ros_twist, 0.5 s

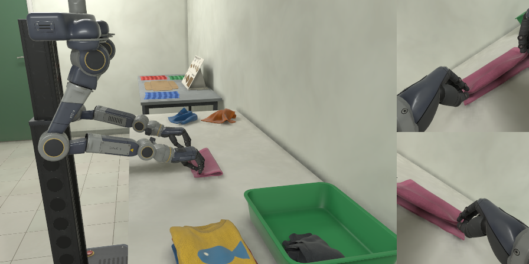R 434 -153 831, 50 17 -85, 86 6 51, 0, tips 17 43 123, 24 57 126, 4 53 126, -12 47 121, -28 50 109. L 425 60 832, 49 -17 -85, -86 7 -51, 0, tips 15 -38 125, 23 -52 126, 3 -48 126, -12 -47 121, -28 -49 109. Base. Camera 222 -1361 1377, 17 94 -31, 98 -18 -1

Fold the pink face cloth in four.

right_twist: {linear: {x: -0.002, y: 0.000, z: -0.006}, angular: {x: -0.01, y: 0.01, z: 0.00}}
right_gripper: {position: 0.000}
right_thumb: {thumb_x: 0.000, thumb_y: 0.000, thumb_z: 0.000}
right_index: {index_x: 0.000, index_y: 0.000, index_z: 0.000}
right_middle: {middle_x: 0.000, middle_y: 0.000, middle_z: 0.000}
right_ring: {ring_x: 0.000, ring_y: 0.000, ring_z: 0.000}
right_little: {little_x: 0.000, little_y: 0.000, little_z: 0.000}
left_twist: {linear: {x: -0.005, y: -0.001, z: -0.006}, angular: {x: 0.01, y: 0.02, z: 0.01}}
left_gripper: {position: 0.000}
left_thumb: {thumb_x: 0.000, thumb_y: 0.000, thumb_z: 0.000}
left_index: {index_x: 0.000, index_y: 0.000, index_z: 0.000}
left_middle: {middle_x: 0.000, middle_y: 0.000, middle_z: 0.000}
left_ring: {ring_x: 0.000, ring_y: 0.000, ring_z: 0.000}
left_little: {little_x: 0.000, little_y: 0.000, little_z: 0.000}
cmd_vel: {linear: {x: 0.000, y: 0.000}, angular: {z: 0.000}}
